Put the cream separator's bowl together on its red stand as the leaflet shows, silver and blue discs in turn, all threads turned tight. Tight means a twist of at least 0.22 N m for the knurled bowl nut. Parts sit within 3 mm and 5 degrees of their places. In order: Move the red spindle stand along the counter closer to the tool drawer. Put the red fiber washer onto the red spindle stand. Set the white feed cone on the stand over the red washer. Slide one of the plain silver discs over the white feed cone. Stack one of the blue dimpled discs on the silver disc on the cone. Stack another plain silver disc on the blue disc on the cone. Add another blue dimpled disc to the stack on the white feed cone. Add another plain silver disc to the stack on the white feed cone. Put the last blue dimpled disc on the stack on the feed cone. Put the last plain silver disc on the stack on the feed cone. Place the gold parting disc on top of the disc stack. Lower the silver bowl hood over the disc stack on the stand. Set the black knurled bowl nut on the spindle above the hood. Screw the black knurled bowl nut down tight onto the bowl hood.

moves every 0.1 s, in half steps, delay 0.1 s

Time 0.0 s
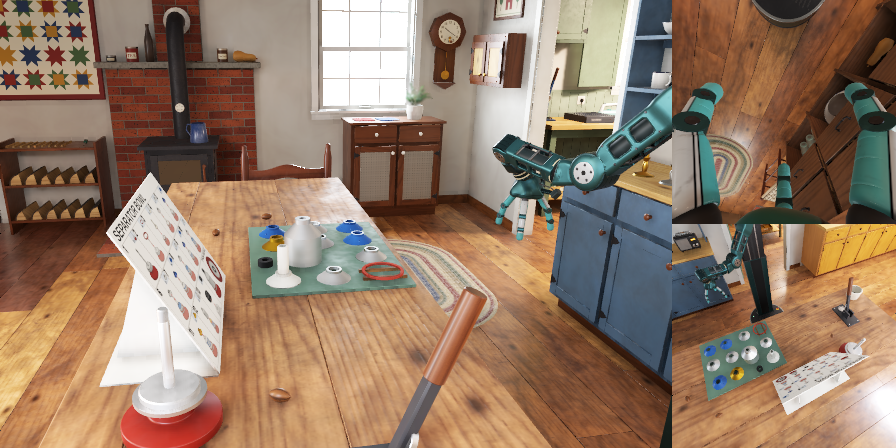C518 R639620622500600500401500490148t500416653i573542653m427542653e657565565

hold
R493498499503500503500t500506500i495497500m505497500
R479494496510500507500t500512500i490494500m510494500
R461492491515502513500t500511500i490494500m510494500
R447490488520502520500t500509500i491495500m509495500
R437486486524504524500t500506500i491495500m509495500
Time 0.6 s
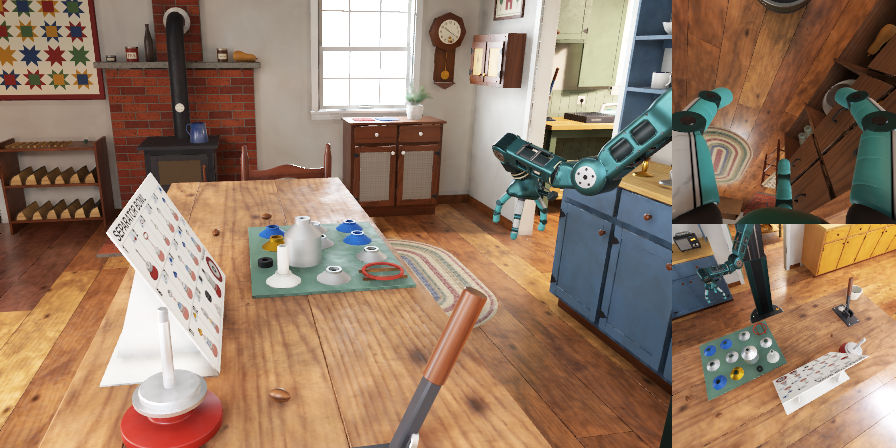C518 R634619622493599508401494490128t500428653i562536653m438536653e657567562

R428484481525504528500t500505500i491495500m509495500
R427484478524506531500t500505500i491495500m509495500
R426484476521506532500t500507500i491495500m509495500
R428484475518508536500t500508500i491495500m509495500
R428484470516508537500t500508500i490494500m510494500
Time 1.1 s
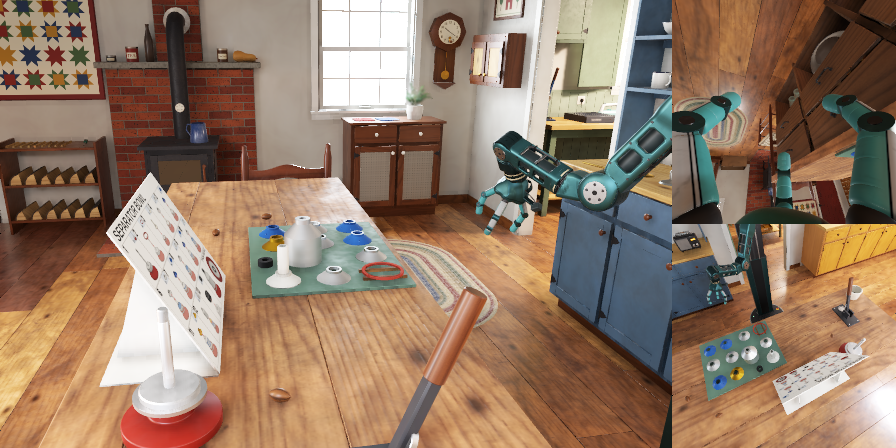C518 R614614617469590529405470491101t500437653i549529653m451529653e657574551

R429484468513510536500t500508500i490494500m510494500
R427484464510510537500t500508500i490494500m510494500
R427484462508510538500t500508500i490494500m510494500
R430484461506510539500t500509500i489494500m511494500
R431484458502510539500t500512500i489494500m511494500
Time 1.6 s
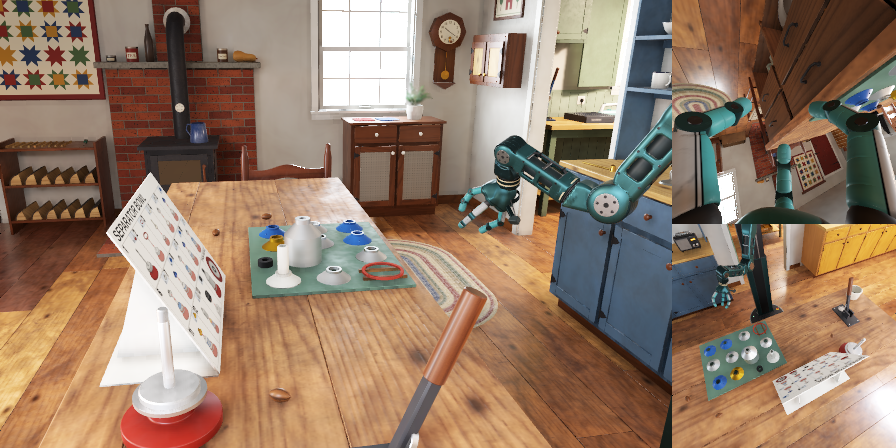C518 R594609608445572542419441495070t500450653i535520653m465520653e658578542

R432484454499510538500t500512500i494496500m507496500
R433484451497510538500t500513500i495497500m505497500
R434484450495512537500t500513499i496498499m504498499
R436482449490512537500t500505498i492495497m508495497
R439482446487510536500t500512495i481489492m519489492
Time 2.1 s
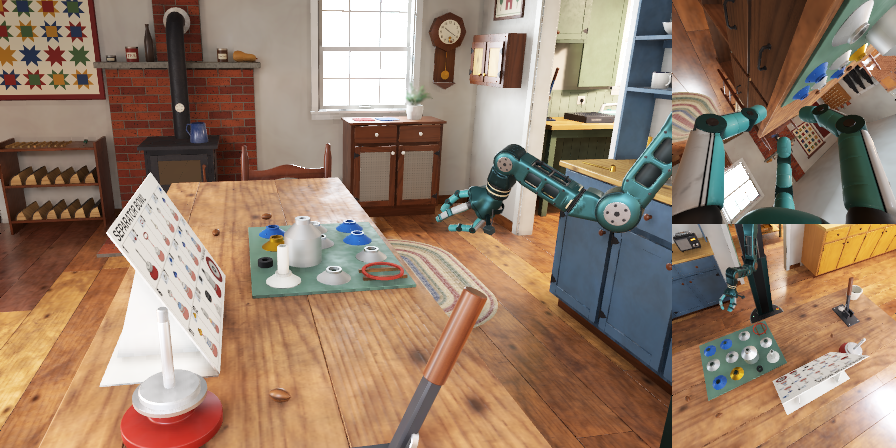C518 R576604596429551548444417505042t500469652i525514652m475514652e659581535

R440482443487510534500t500501500i500500501m500500501
R441482441485510535500t500507499i495497498m505497498
R443482440482510534500t500498503i510506504m490506504
R446482436479510531500i506504502
R448482436476510530500
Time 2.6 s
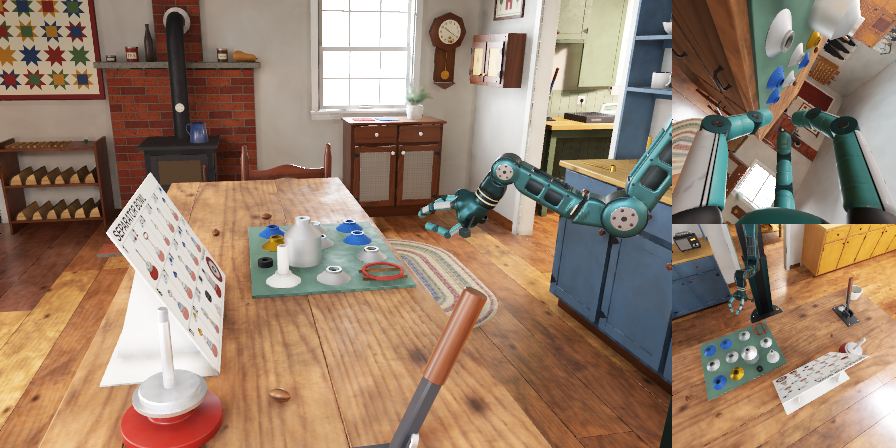C518 R561600582421535550470406519026t500476651i517510650m483510650e659582530

R449482435473510529500
R451480434473508527500
R452480431472508525500
R456480430471508524500
R458480429468506523500
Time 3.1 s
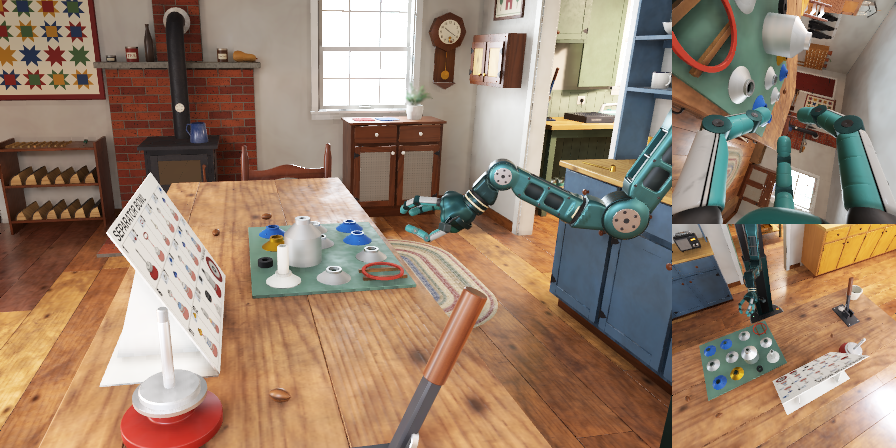C518 R547594563418526550499411546037t500473653i523513652m476514653e656581525

R462480429468506521500
R465480430467506519500
R466480428464504518500
R468480427463504516500
R470480426464504513500
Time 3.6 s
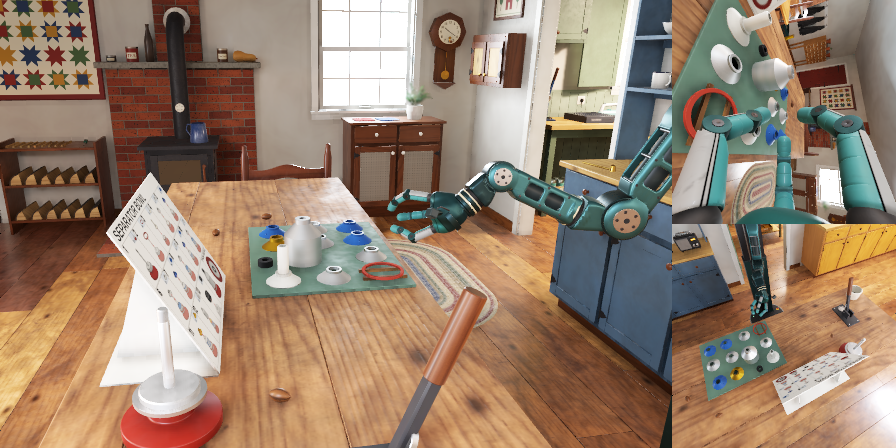C518 R538589546416526548516428568037t500473653i523513652m476514653e652580521

R471480425464502513500
R474478426462502512500
R479480426461502511500
R480480426462500508500
R482480425461500506500
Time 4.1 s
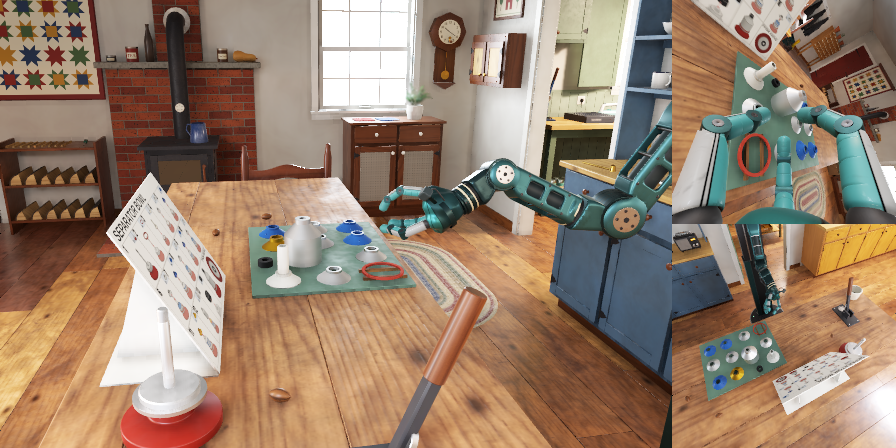C518 R530584524414533540526460588038t500473653i523513652m476514653e647578517

R483478427460500504500
R488480427461498502500
R490480432464498503500
R491482440468498501500
R495488459478498501500
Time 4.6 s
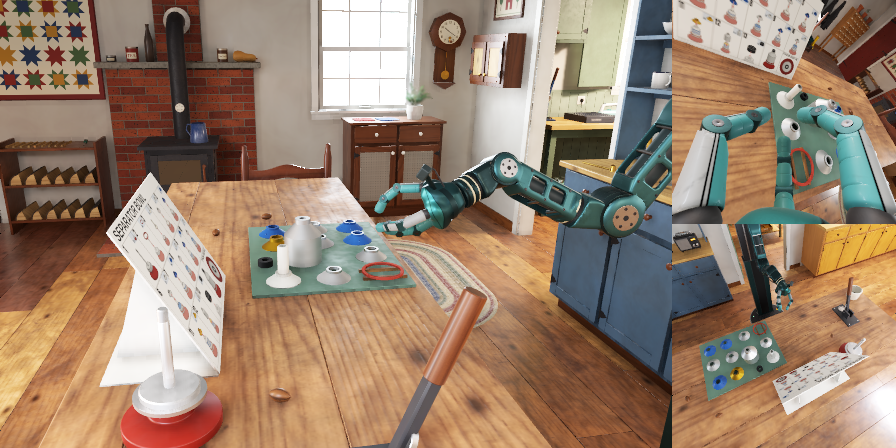C518 R526579505413542527526493596038t500473653i523513652m476514653e643575512

hold
hold
R500500500500498500500
hold
hold
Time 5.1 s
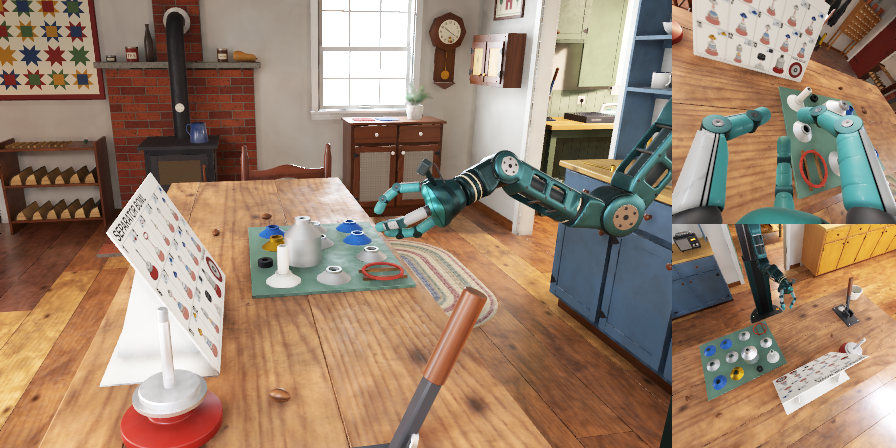C518 R526578501413544523525500597038t500473653i523513652m476514653e642575511

B503500502
B511500507
B523500514
B535501521
B545501528
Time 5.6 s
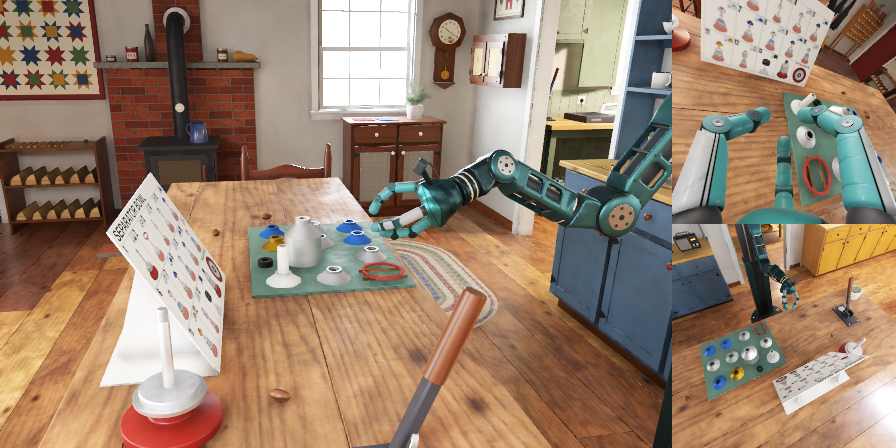C518 R521577496412543520523500597038t500473653i523513652m476514653e638575509

R489508496 B554502532
B561502536
B566502539
B568502540
B568503541
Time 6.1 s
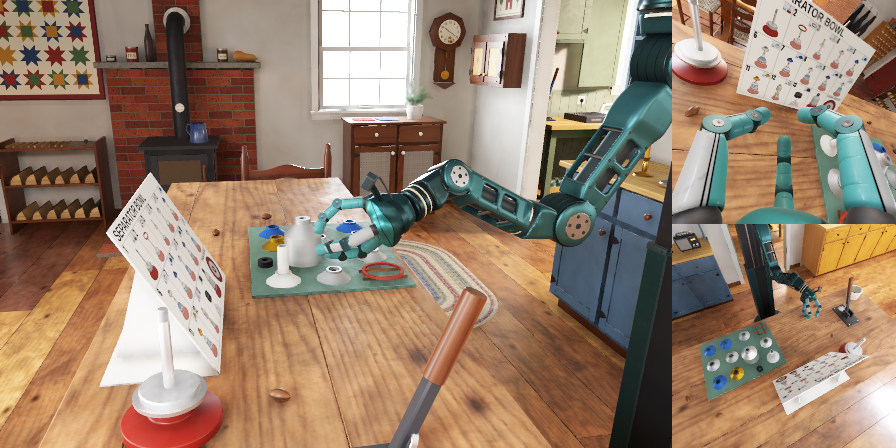C518 R497577470411544510511500599037t500473653i523513652m476514653e611575496

B567503541
B563502537
B556502532
B549502529
B540501524
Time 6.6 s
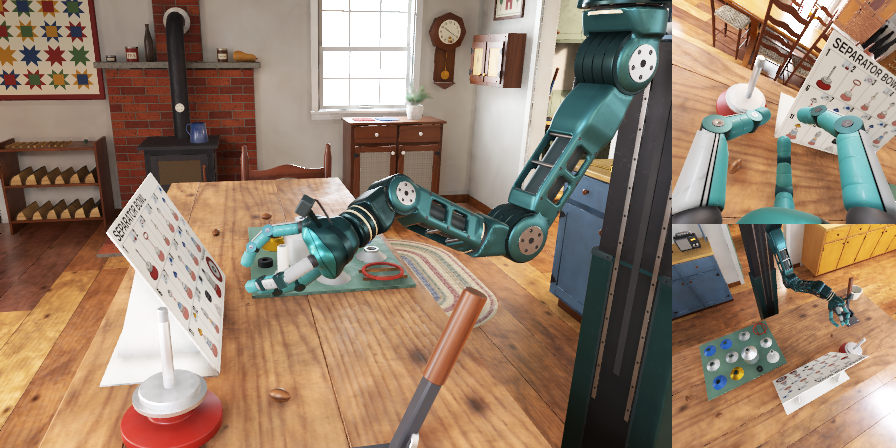C518 R470578432410544496496500600037t500473653i523513652m476514653e582575477

B529501516
R504496505 B517500510
R504496505
hold
hold
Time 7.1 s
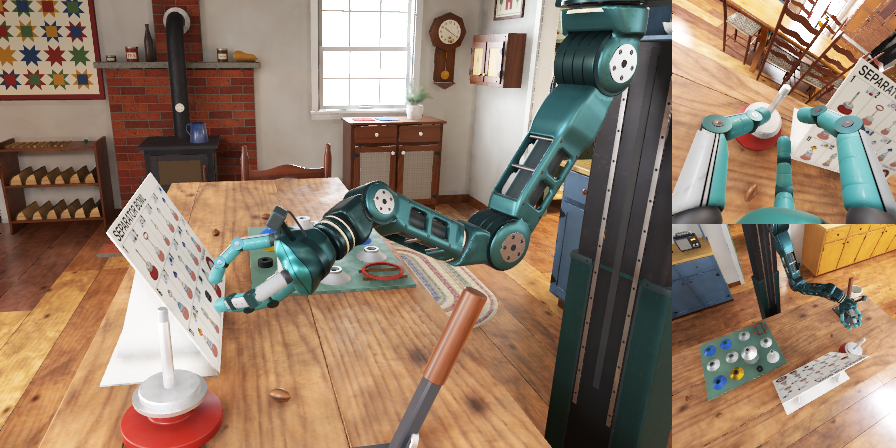C518 R463578420411544493492500600037t500473653i523513652m476514653e571575468

hold
hold
hold
hold
hold
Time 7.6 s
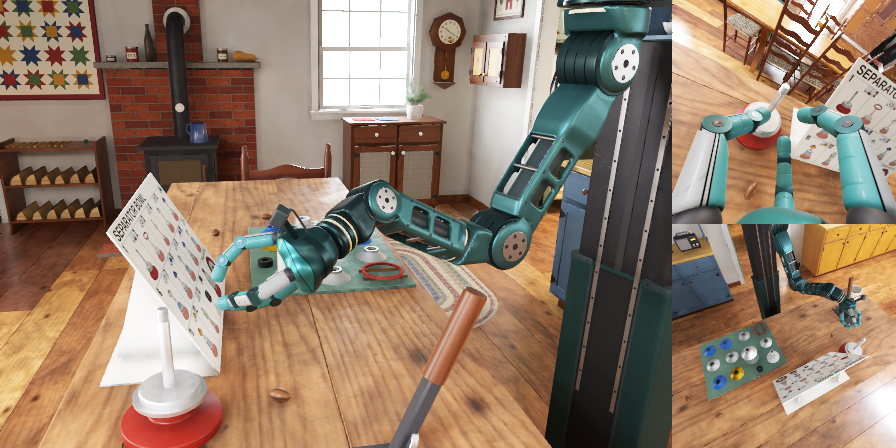C518 R464578420410544493492500600037t500473653i523513652m476514653e571575468

hold
R503500501
R500510500e500510500
R497526499e500526500
R497542499e500540500
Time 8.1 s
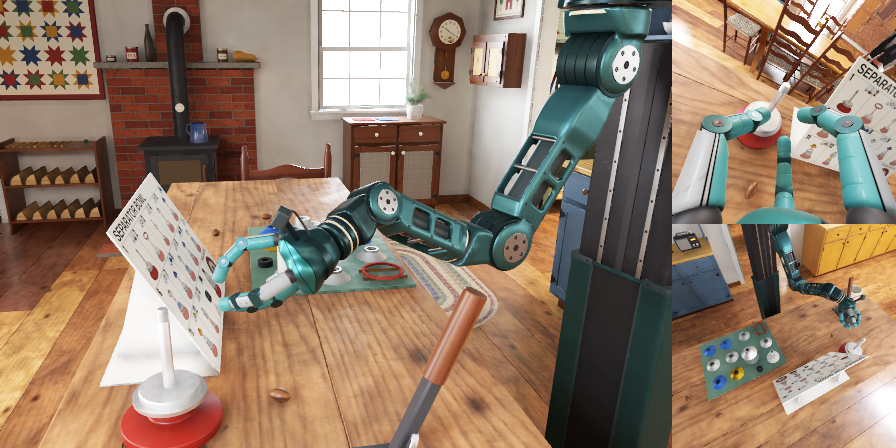C518 R465579420410544492492500600037t500473653i523513652m476514653e571575468

R500552500e503546501
R500554500e503546501
R502548499e503544501
R500540500e500542500
R500538500e500542500
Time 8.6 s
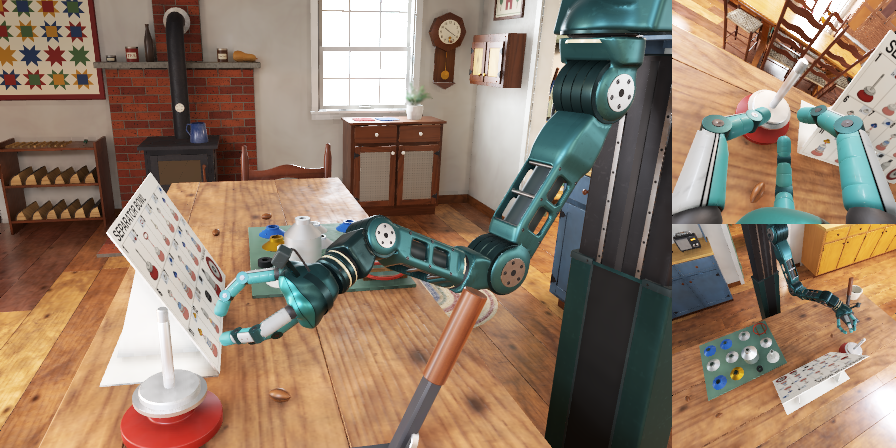C518 R464592420410544492492500600037t500473653i523513652m476514653e571587469

R500542500e500542500
R500540500e500542500
R500540500e500542500
R500532500e497540499
R500520500e497530499
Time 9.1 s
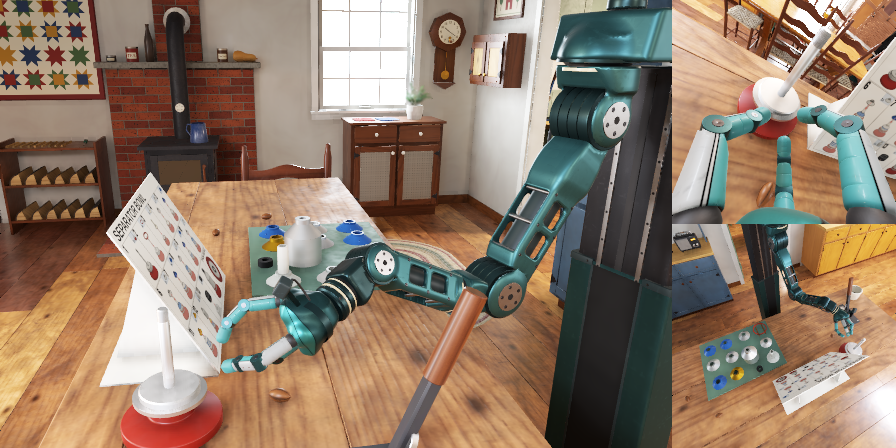C518 R464602420410544492492500600037t500473653i523513652m476514653e571598469

R500506500
hold
hold
hold
hold
R483502490
